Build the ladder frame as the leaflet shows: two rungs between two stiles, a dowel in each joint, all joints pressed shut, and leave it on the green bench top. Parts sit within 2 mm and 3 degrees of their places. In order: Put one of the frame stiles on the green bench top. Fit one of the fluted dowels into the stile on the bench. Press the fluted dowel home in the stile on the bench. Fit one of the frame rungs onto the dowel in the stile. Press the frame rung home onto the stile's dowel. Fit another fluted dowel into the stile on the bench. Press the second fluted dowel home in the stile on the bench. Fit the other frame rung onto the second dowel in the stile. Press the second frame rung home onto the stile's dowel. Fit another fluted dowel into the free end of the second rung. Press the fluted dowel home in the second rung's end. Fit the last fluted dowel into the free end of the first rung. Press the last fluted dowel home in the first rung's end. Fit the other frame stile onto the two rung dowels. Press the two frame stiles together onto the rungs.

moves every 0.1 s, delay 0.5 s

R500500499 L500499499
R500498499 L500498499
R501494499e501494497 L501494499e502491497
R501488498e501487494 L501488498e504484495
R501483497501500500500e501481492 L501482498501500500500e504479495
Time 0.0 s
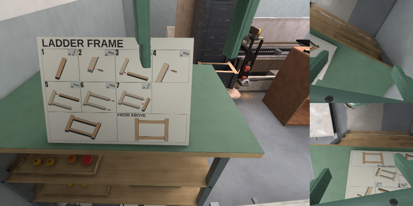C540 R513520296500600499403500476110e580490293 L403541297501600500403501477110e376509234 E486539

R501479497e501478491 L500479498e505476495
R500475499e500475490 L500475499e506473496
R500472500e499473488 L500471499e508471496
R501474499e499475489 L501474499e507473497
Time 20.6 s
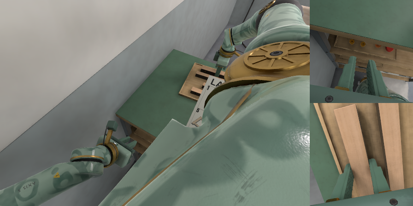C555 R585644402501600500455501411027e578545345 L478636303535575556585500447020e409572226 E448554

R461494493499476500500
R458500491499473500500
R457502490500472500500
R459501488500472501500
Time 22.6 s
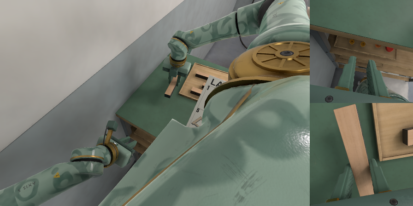C555 R522637374500600500593500463027e576541346 L478636303535575556585500447020e409572227 E448554

R476501466500472500500
R477501465500472500500
R478501464499472500500
R480501462499472500500
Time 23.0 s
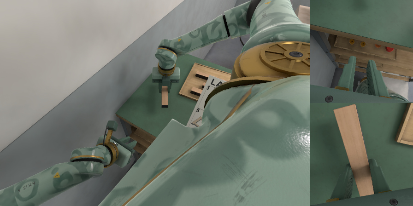C555 R509637361500600500600500508027e569542349 L478636303535575556585500447020e409572226 E448554

R481501461500472500500e474504506
R483503461500474500500e470503506
R485505464500476500500e471507504
R489510471499481500500e476509502
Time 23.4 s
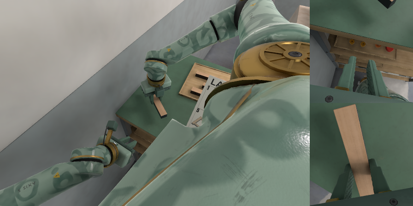C555 R500638346500600500588500548027e561545352 L478636303535575556585500447020e409572226 E448554

R493515481499488500500
R497518491500494501500
R500516497
R500512499
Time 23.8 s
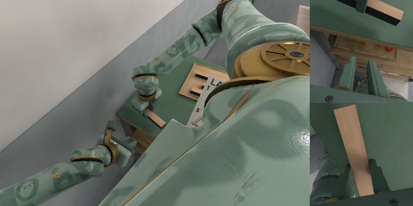C555 R492640331500600500563500577027e549547355 L478636303535575556585500447020e409572227 E448554

R500507500500500500500
R500504500
hold
hold
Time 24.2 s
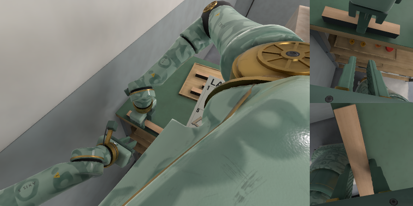C555 R490646326500600500554500584027e544550354 L478637303535575556585500447020e409572226 E448554

R500503500
R500502500500500499515 L500499500
hold
hold
hold
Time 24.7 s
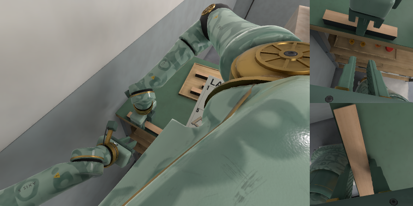C555 R490648326499600500554501584027e543552354 L478637303535575556585500447020e409572227 E448554

R501498500
R500494500
R500489500
R502481502500502500500
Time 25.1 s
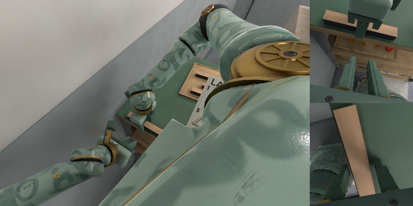C555 R490648326500600500554500584042e543552354 L478636303535575556585500447020e409572226 E448554

R507476506500506500500
R515481514500512500500
R524489522500519500481
R530498529500525500500
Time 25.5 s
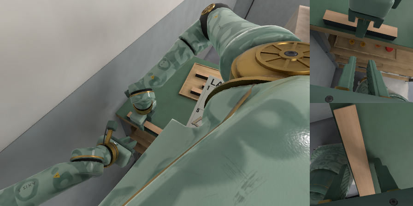C555 R490646326500600500554500584042e543551354 L478636303535575556585500447020e409572226 E448554

R534503532500528500500
R535506533500529500500
R535506533501530500500
R535507533501529500500
